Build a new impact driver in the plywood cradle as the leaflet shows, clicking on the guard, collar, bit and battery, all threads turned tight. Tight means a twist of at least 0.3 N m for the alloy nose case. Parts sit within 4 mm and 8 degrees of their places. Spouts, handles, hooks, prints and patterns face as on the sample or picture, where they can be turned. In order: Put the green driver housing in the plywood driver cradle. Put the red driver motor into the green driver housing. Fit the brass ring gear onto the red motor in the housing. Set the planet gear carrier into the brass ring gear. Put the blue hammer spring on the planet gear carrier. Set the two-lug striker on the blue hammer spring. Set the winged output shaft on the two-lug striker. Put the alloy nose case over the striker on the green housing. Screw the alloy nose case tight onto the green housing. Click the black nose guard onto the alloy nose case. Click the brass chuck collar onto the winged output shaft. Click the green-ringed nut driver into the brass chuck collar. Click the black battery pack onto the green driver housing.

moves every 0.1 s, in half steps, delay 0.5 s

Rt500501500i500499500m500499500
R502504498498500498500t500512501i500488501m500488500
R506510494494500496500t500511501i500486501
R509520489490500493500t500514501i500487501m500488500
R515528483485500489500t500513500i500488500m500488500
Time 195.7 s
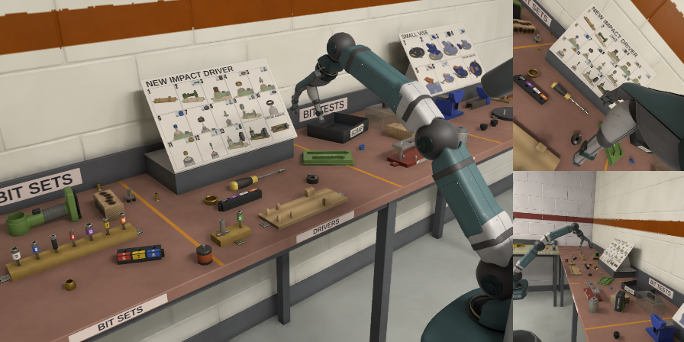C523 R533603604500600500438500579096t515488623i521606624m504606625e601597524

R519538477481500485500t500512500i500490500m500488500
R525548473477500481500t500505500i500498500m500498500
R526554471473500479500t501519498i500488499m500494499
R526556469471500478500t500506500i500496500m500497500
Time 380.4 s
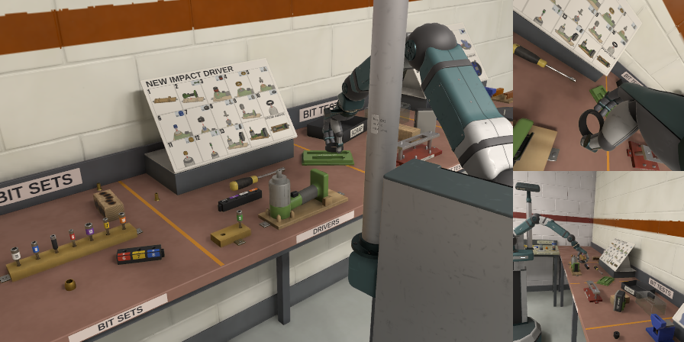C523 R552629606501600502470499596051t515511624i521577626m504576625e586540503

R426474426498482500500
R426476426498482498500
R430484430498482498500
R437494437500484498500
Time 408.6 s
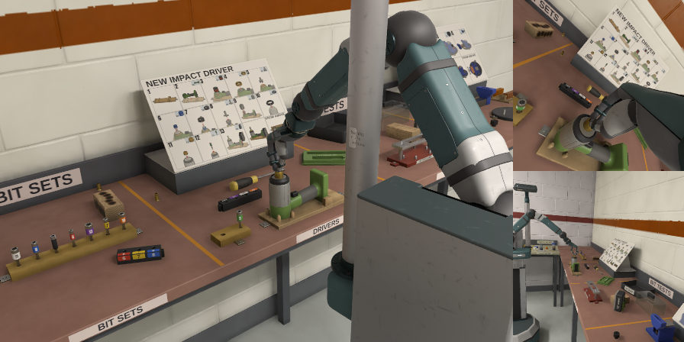C523 R509627562497600505453495588000t515542622i521555624m504556624e563531471

R500524502t500494502i500502500m500503501
R500508502t500491502i500504501m500504501
R500494502t500490502i500505501m500504501
R500492502t500489502m500504501
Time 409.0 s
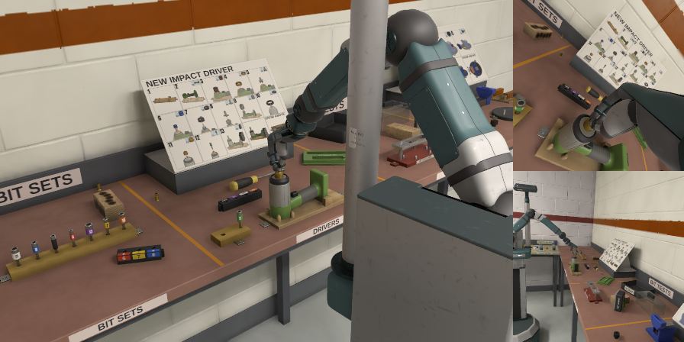C523 R509627562496600507453492588000t515543622i521555625m504556624e563530470

hold
R502498498t500499500
Rt500501500m500499500
Rt500495500i500506500m500506500
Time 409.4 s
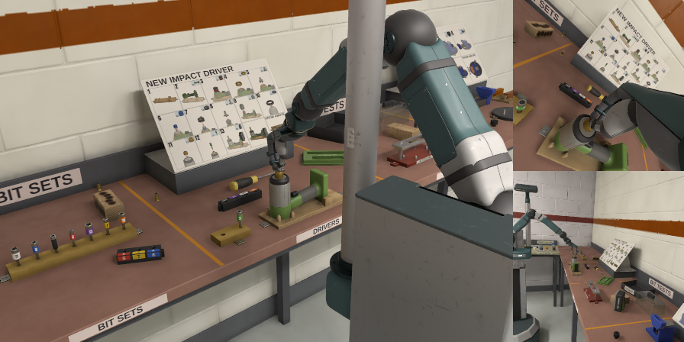C523 R509627562497600504453495588000t515542622i521557625m504557624e563530470

R500492500t500493500i500507500m500507500
R498484498
R485478491500496498500
R473474481498494498500
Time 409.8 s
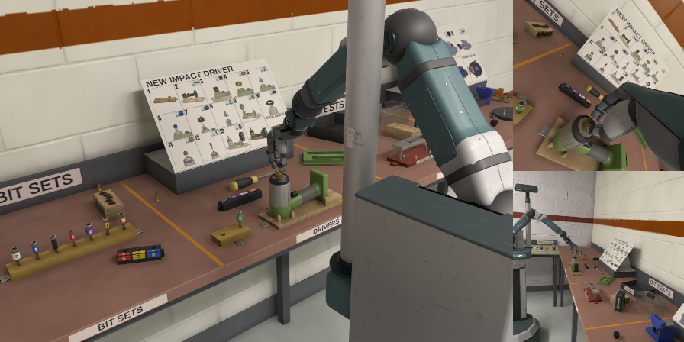C523 R509626562498600504453495588013t515532624i521561625m504561625e564530470

R456480470498492498500
R442490461498488498500
R432498456498486498500
R425502450498484498500
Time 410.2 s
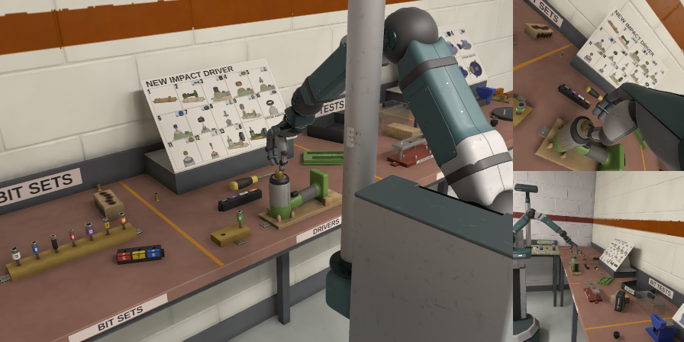C523 R509624562498600504452495588026t515527624i521567625m504567625e564529469

R427514450498484498500
R434530455498486498500
R450550469498492500500
R469564480498496500500
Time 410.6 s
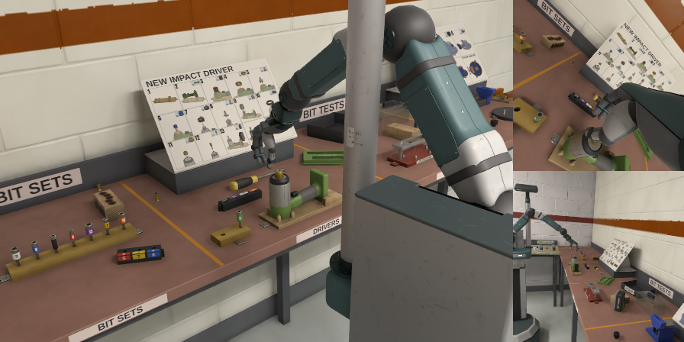C523 R498620555499600502445497584026t515526624i521567625m504567625e562528466

R487560489
R496550494
R498536498
R500522500
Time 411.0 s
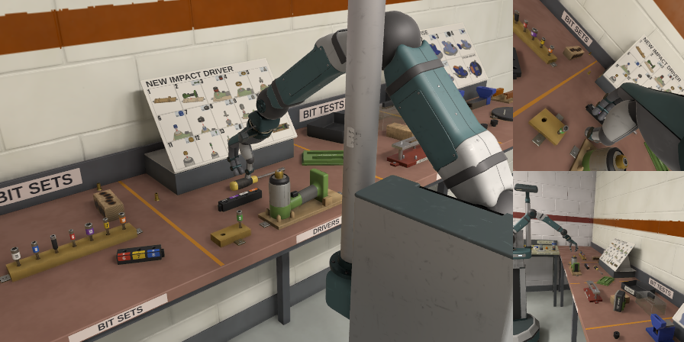C523 R484625546500600501436500577026t515526624i521567625m504567625e555530465

R500510500
hold
hold
R500508498
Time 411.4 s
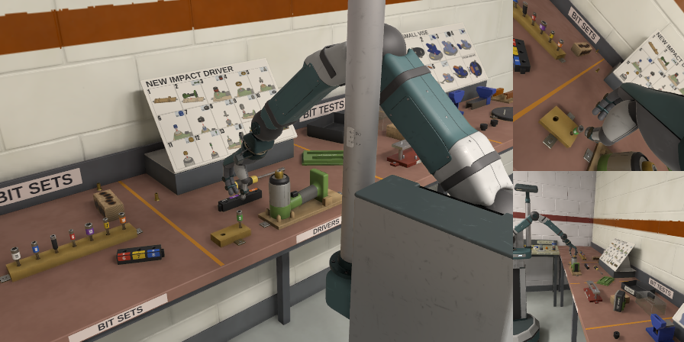C523 R481637544500600500436500576026t515526624i521567625m504567625e551535468

R502520498
R502532498
R502538498
R500534498
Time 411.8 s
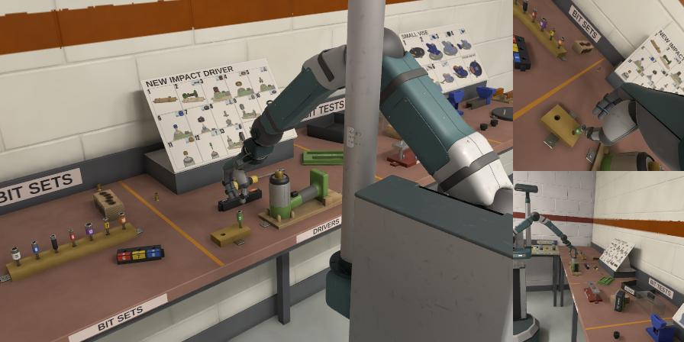C523 R481639544500600500436500576026t515526624i521567625m504567625e550536469

R500528498t500504500i500495500m500495500
R500520498
R500510500t500504500i500495500m500495500
R500504500t500504500i500495500m500495500
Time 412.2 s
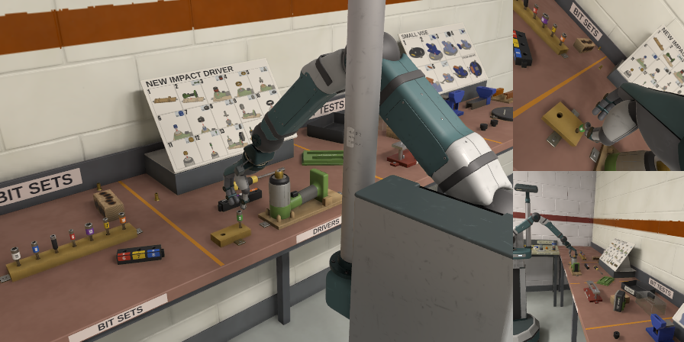C523 R481644543500600500436500576026t515526624i521567625m504567625e549538470

Ri500495500m500495500
Rt500503500i500494500m500495500
Rt500503500i500494500m500494500
Rt500504501i500494500m500494500
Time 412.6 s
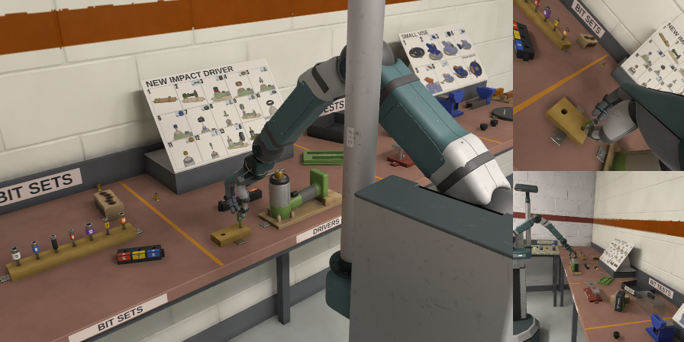C523 R481650543500600500436500576019t515529624i521563625m504563625e547540472

Rt499500500i500498499m500499499
Rt500506498i500497498m500499498
Rt501512496i499494497m500498498
Rt502514495i499492497m500496498
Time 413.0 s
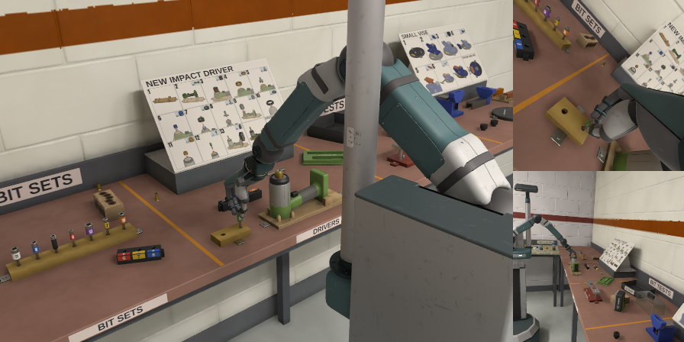C523 R481650543500600500436500576010t516532624i521558626m504558626e547541472

R502498500
R502494500t501510497
R500488500t500507498i500494498
R500480500
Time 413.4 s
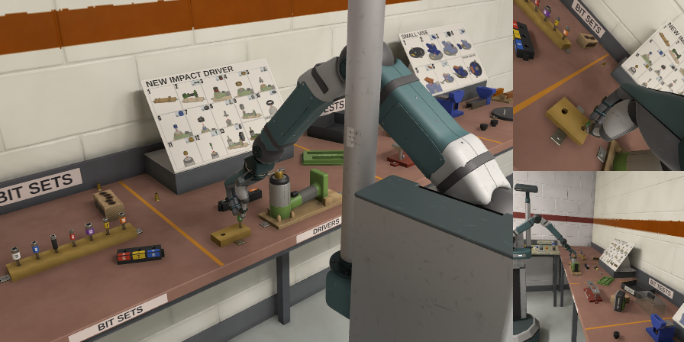C523 R481650543500600500436500576008t515533624i521555625m504556625e547541472

R500468500t500508498m501496499
R500454500
R500438500
R500424500
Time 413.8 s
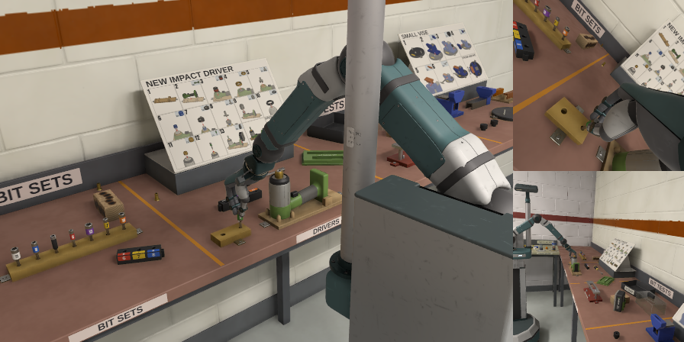C523 R482649543500600500436500576006t516534624i521555625m504556625e547540472

R500416500
R500410500
R500408500
R500410500t501510497m500496498
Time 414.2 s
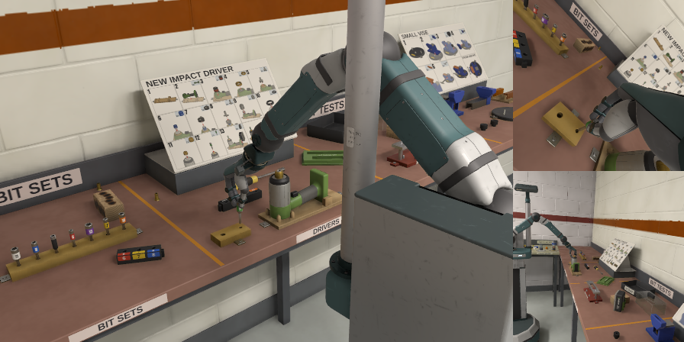C523 R481641543500600500436500576007t516534624i521555625m504556626e549537470

R500422500i499494498
R500438498
R500452500
R500466500
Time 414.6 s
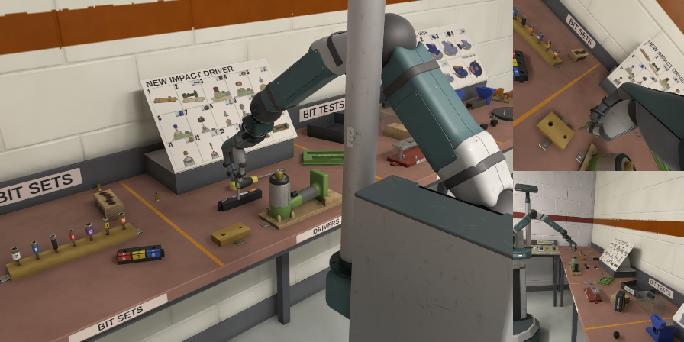C523 R481622543500600500436500576007t516534624i521555625m504556626e553530464

R500482500
hold
hold
B501500500
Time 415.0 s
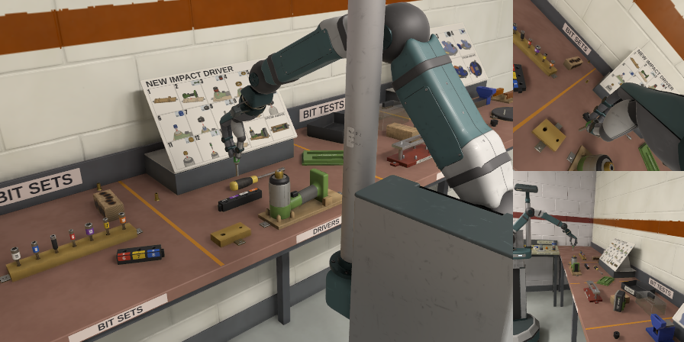C523 R481606543500600500436500576006t516534624i521555625m504556626e557526460

B509500498
B524500494
B539500488
B547499484
B547499484
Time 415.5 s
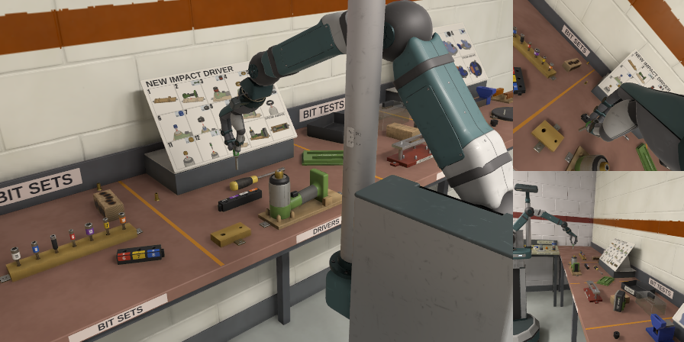C523 R481603543500600500436500576006t516534624i521555625m504556626e558525459

R498498496 B539499488
B524499493
hold
hold
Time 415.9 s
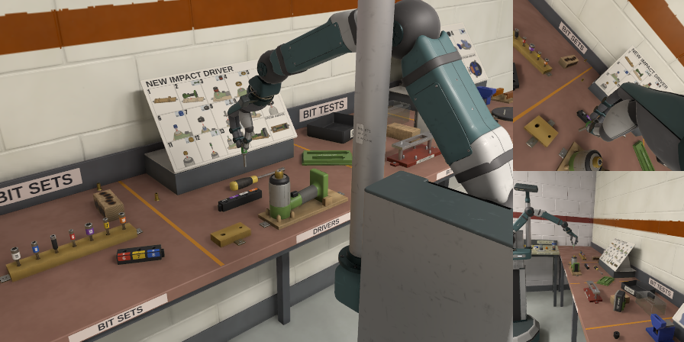C523 R489603550500600500436500577006t516534624i521555625m504556626e566525466

hold
hold
hold
hold
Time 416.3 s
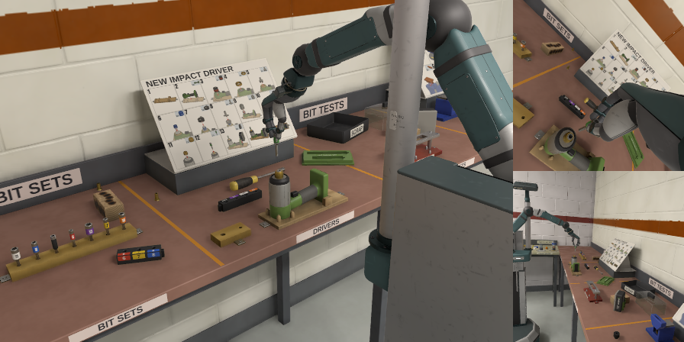C523 R509603565500600500439500580006t516534624i521555625m504556626e580525477

hold
hold
hold
hold
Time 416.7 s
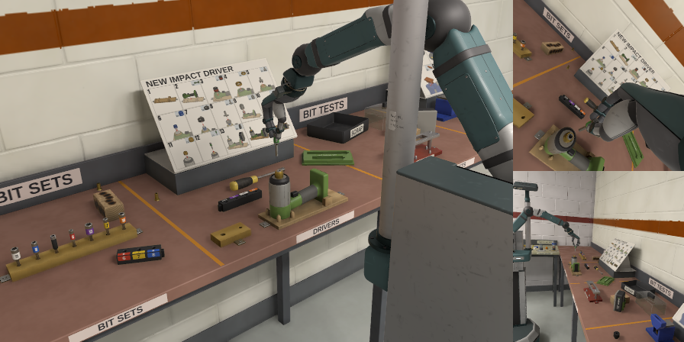C523 R508603564500600500439500580006t516534624i521555625m504556626e580525477

R502504494502498498500 B500500500
R505510490502496498500
R506522492502496498500
R504530496
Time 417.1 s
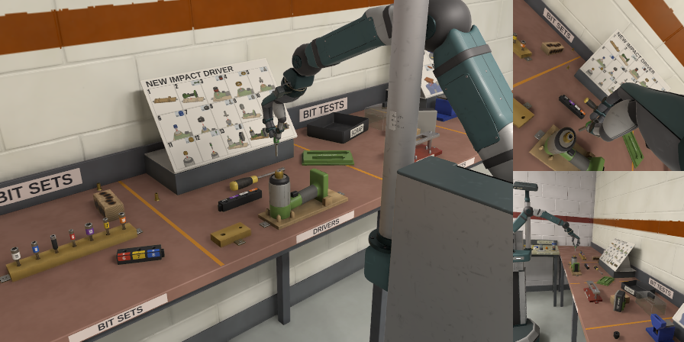C523 R508603564500600500439500579006t516534624i521555625m504556626e580525477

R502528498
R500516498t500510497
R500508498
hold
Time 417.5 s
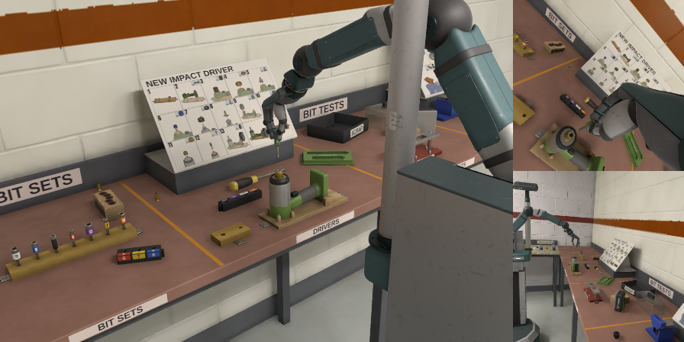C523 R508604563501600500438500578006t516534624i521555625m504556626e581525476

hold
hold
R500504500
R500510500
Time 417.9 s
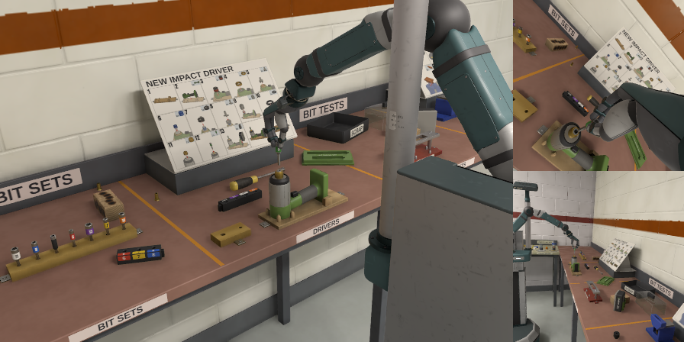C523 R509610563501600501437500578006t516534624i521555625m504556626e580525477

R500512500
R502512500
R502514500
R500518500
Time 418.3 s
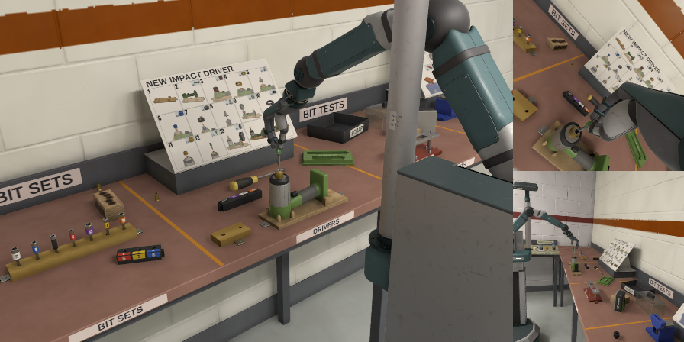C523 R509610563501600501437500578006t516534624i521555625m504556626e580526477

R500518500
R500514498
R500510498
R500506500
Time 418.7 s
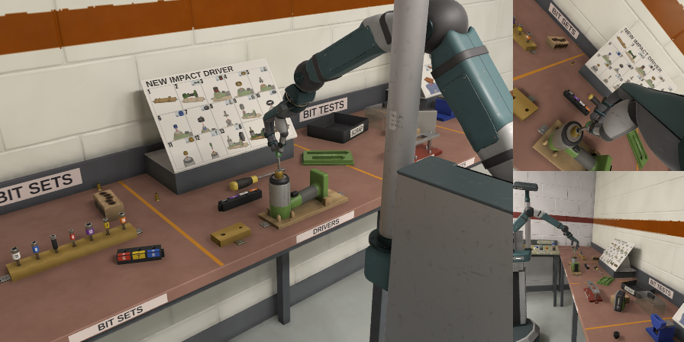C523 R509613563501600501437500578006t516534624i521555625m504556626e579526478

hold
hold
hold
R502504498t500511497m500495498
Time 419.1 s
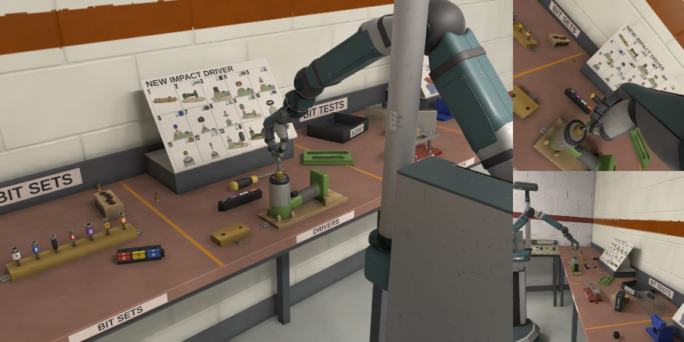C523 R509616563501600501437500578006t516534624i521555625m504556626e579527479

R502508498
R500508498
R500508498
R500510498t500512496i500493497
R500512500t500513495i500492497m501495497
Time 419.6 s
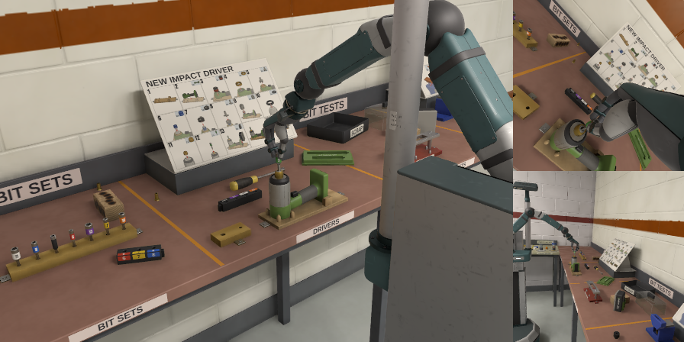C523 R509617563501600501437500578006t516534624i521555625m504556626e578527479

R500512500t500514495m501494497
R500514500
hold
R500512500498500498500
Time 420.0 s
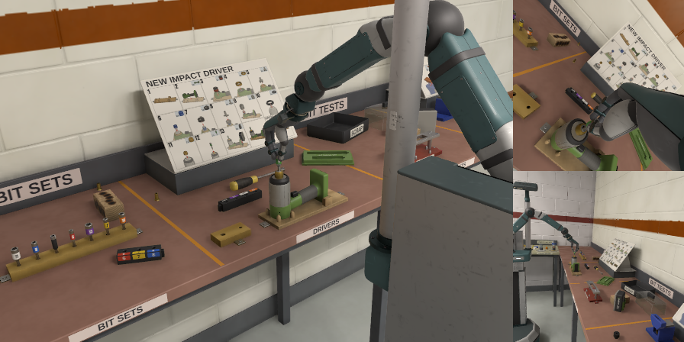C523 R509618562501600501437500578006t515534624i521555625m504556626e578527479

R500508500
R500504500
hold
hold
R500500500
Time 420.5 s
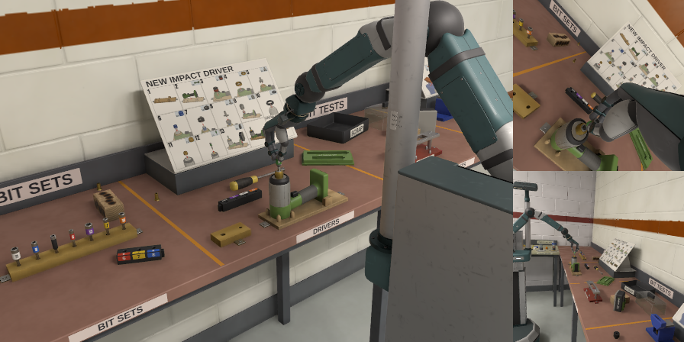C523 R509619563501600501437499578005t515535624i522554625m504555625e578528479

hold
hold
hold
Rt500512497i499494498m500495498
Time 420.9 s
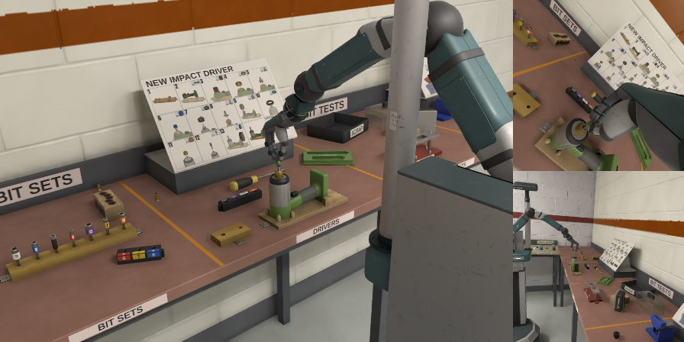C523 R509619563501600501437500578005t516534624i522554625m504556625e578528479

Rt500505499i499497499m500498499
Rt500499500i500501500m500501500
Rt500497500i500503500m500503500
Rt500496500i501505500m500505500
Rt500494500i500510500m500509500
hold
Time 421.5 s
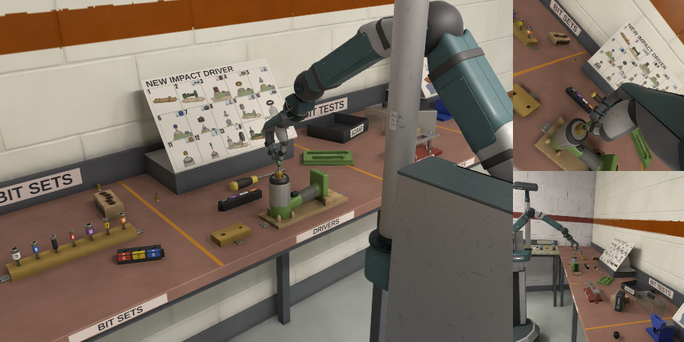C523 R509618563502600500437501578006t515534624i522554625m504556625e578528479

Rt500499500m500504500
hold
R500494500i499500500
R500486498t500497500i499503500m500503500
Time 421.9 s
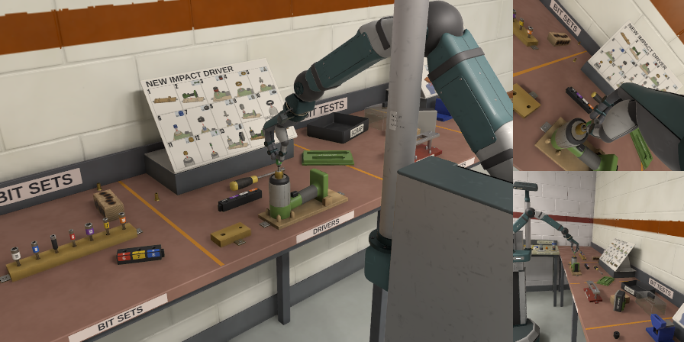C523 R509619563502600500437501578011t515531624i522557625m504559625e578528479

R500470498t500485500i500515500m500515500
R500456498t500473500i500527500m500524500
R502458500500502502500t500468500i500530501m500529501
R502468500500504502500m500523499
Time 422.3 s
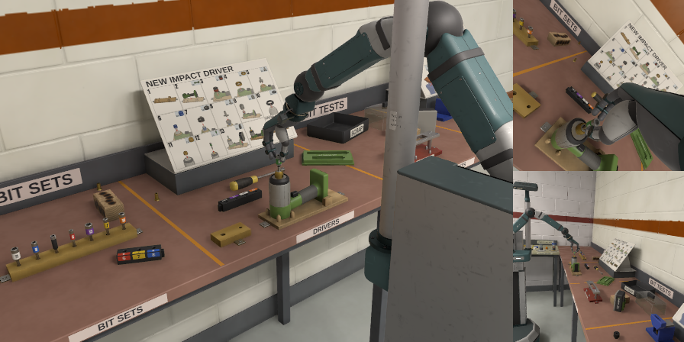C523 R509619563502600500437501578022t515528624i522565625m504565625e578528479

R500482500t500487499i500511499m500514499
R500494500500502502500
Rt500499500
R500500500500500500500
